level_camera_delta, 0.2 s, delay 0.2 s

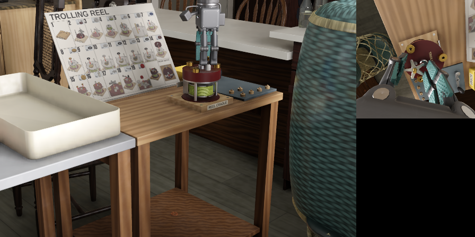R 86 325 1508, 0 100 0, -16 0 99, 50. Camera 473, 0 33 95, 100 -1 0

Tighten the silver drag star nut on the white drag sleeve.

R502500505500607500490
